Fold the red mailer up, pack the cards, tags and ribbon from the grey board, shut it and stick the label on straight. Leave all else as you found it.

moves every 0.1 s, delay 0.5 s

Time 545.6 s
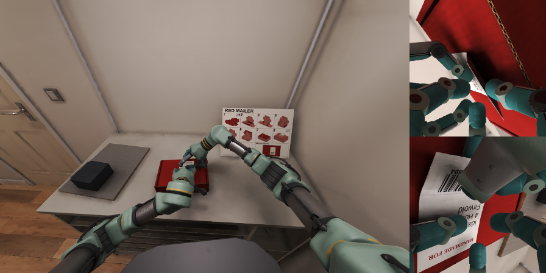C538 R474633365431571491430436530027t500480645i520511646m481511646e561596318 L477631349495562579504579439018t500517647i515491647m486491647e420624282

hold
Rt500482505
hold
hold
hold
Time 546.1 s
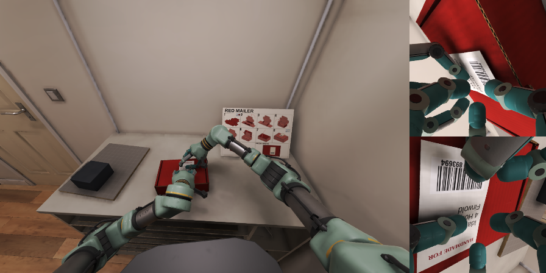C538 R474633366431571491430435529028t500479645i520511646m481511646e561596318 L477631347495562579504579438017t500517647i515491647m486491647e421626281

hold
L499500500
hold
L498500500
Rt500482506
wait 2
Rt500482505
R498503499 L500499498
R498495502 L500499494
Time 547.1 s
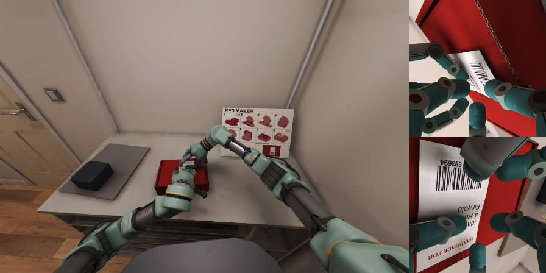C538 R474633366431571491430435529028t500479645i520511646m481511646e561596319 L477631347495562579504579438017t500517647i515491647m486491647e421626281

R497491509500499499500 L500499489e501503497
R497492518 L500498484e502506494
R498499521t500489502 L502497479e504508490
R499509517t500494501 L502496475e507511487
R500514511t500497500 L503495473
R501513505t500498500 L502495470
R501506501t500496501 L502495469
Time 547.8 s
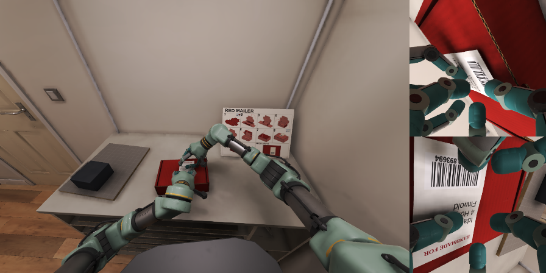C538 R473631366431572490429436529032t500473648i520511646m481511646e560595319 L477631345495562579504579438017t500517647i515491647m486491647e421627280

R501495497t500494502 L502495469
R501488488t500494503 L501496474
R502484475 L501496482
R503486461t500498501 L501497490
R504491452t500505498
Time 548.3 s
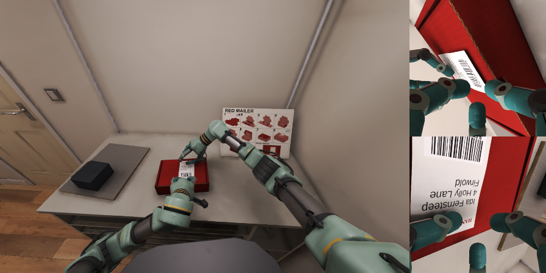C538 R473631373431572490429436529031t500475647i520511646m481511646e554591321 L478630336495562579504579439017t500517647i515491647m486491647e424631274

R504500455t500506498
R502509465t500506498
R501515478
R500517489
R500514495
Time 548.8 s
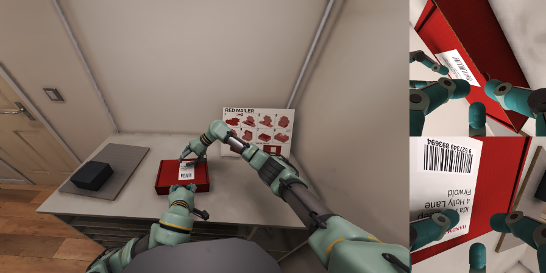C538 R473628366431572490429436529034t500470649i520511646m481511646e560593319 L479628326495562578504579438017t500517647i515491647m486491647e430637265

hold
R500498498
R500485499t500496501
R504471498t500495502
R513459497
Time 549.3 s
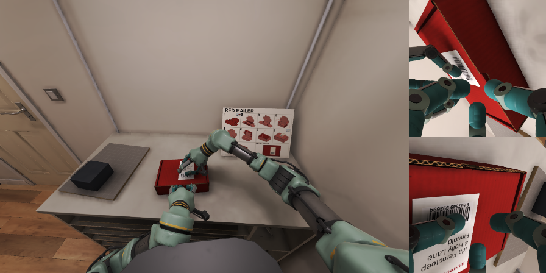C538 R474632354431572490429436529029t500477647i520511646m481511646e568599315 L479628327495562579504579438017t500517647i515491647m486491647e430637266

R526453495t500499500
R537449493t500501500
R544448491
R547448490
R540456491
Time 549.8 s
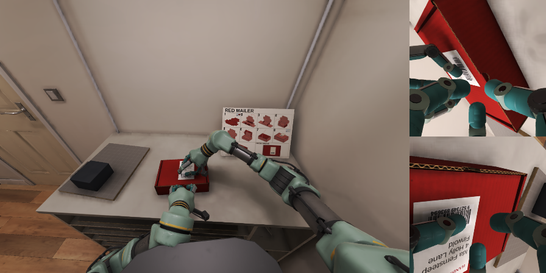C538 R474630354431572490429436529029t500477646i520511646m481511646e569598316 L479628327495562578504579438017t500517647i515491647m486491647e430637266

R526471494
hold
hold
hold
hold
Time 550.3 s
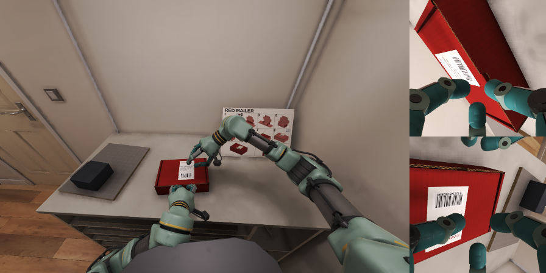C538 R488611352431572491429436529029t500477647i520511646m481511646e583587317 L479628326495562579504579438017t500517647i515491647m486491647e430637266

hold
hold
L500498498
L501498497
hold
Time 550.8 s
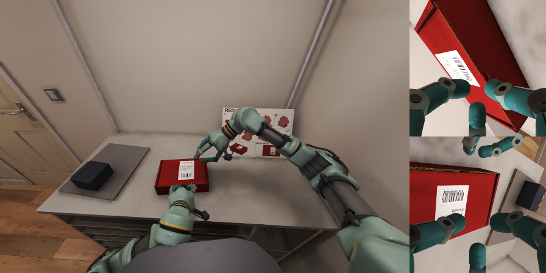C538 R495604350431572490429436529029t500477647i520511646m481511646e589583316 L479628327495562579504579438017t500517647i515491647m486491647e430637266

hold
hold
hold
Le491493510
Le484487520
Le479481528
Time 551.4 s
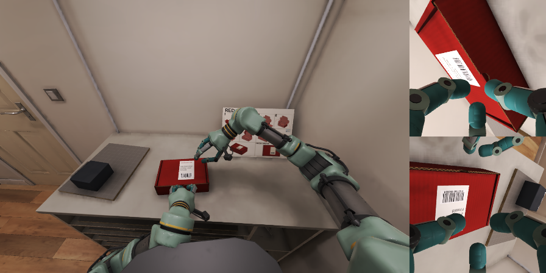C538 R495604350431572490429436529029t500477647i520511646m481511646e589583316 L479628326495562578504579438017t500517647i515491647m486491647e431637265

Le478478531
Le479475532
L499499499e480473533
Le481471533
R501498498t500493500i506504500m494504500 L496497499498502500500t500506500i505497500m494497500e481472529
R506496499t500485500i513508500m487508500 L488491498492506501500t500515500i513493500m487493500e471461533
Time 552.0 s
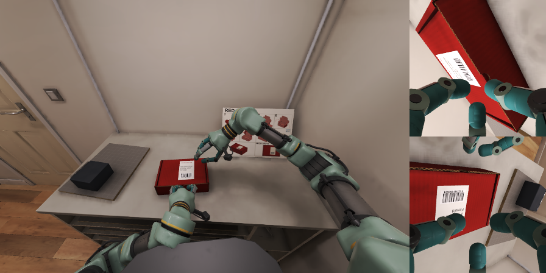C538 R495604350431572490429436529029t500477647i520511646m481511646e589583316 L479628326495562579504579439017t500517647i515491647m486491647e428635269

R510495500t500482500i515509500m484509500 L479485497485510503500t500522500i519489500m480489500e461451535
R514493500 L471479496480514504500t500519500i517490500m483490500e450435537
R517492500 L464475494475517505500e440422532
R521491500 L460471493471520506500e436419521
R523491500 L458468493469522506500m498499500e440428506
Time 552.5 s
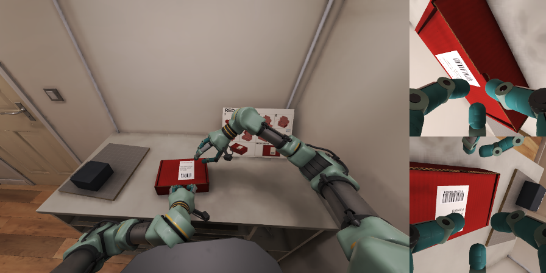C538 R495604350431572490429436529035t500474647i522512646m478513646e589583316 L479628326495562578504578438022t500519647i517490647m484490647e420625281

R523490500 L458467493468523505500e449441495
R523491500 L458468493468523505500e459451491
R521492500 L464471494472520504500
R514494500 L476480495481514502500
L488488497
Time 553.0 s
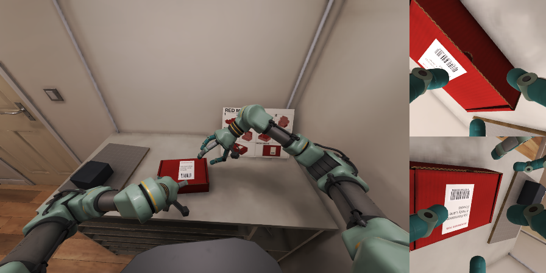C538 R501602351431572490429436529066t500459647i535520646m464521646e593581314 L466621324504583556484556419065t500541647i535479647m465479647e401601293

hold
hold
hold
hold
hold
